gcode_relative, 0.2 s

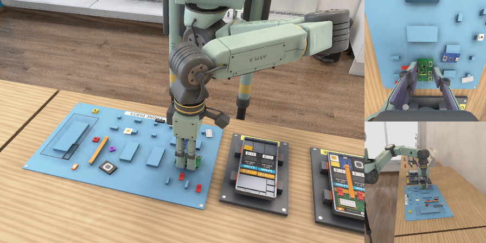R 621 43 892, 0 0 -100, -100 0 0, 37. Camera 1108 159 1433, -73 -20 -66, -26 97 0

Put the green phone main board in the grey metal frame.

G91 G1 X0.1 Y0.5 Z5.2 A0.0 B0.0 C0.0 S34.7
